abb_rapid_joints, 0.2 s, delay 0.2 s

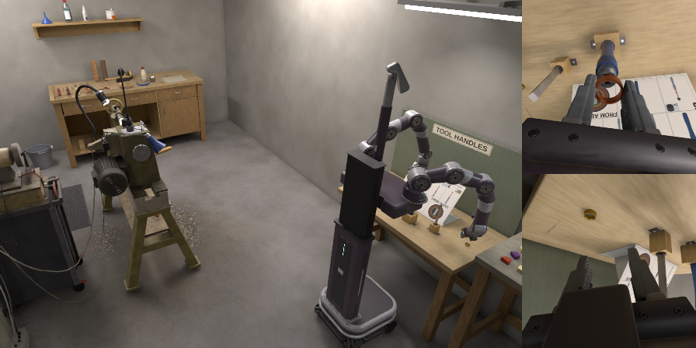R joints 39 70 25 80 96 42 -9, 457 -318 141, 51 44 -74, -77 61 -18, 48. L joints -17 40 15 101 0 23 0, 439 72 295, 0 0 -100, 30 95 0, 34. Torso joints 846. Base. Camera -1439 -1228 1524, 42 76 -49, 88 -48 0
T_ROB_R: MoveAbsJ [38.8,69.9,25.4,80.4,96.3,41.8,-9.3], vmax, fine, tool0;
T_ROB_R: g_MoveTo 48.5;
T_ROB_L: MoveAbsJ [-17.0,40.2,15.1,101.0,0.1,23.4,-0.4], vmax, fine, tool0;
T_ROB_L: g_MoveTo 34.1;
Set_torso [846.0];
Set_base [0.0,0.0,0.0];

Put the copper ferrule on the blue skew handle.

T_ROB_R: MoveAbsJ [32.2,88.6,25.5,63.3,122.9,51.4,-0.5], vmax, fine, tool0;
T_ROB_L: MoveAbsJ [-17.4,40.2,15.2,101.0,0.6,23.3,-0.6], vmax, fine, tool0;
T_ROB_L: g_MoveTo 24.1;
Set_base [0.1,0.1,0.0];
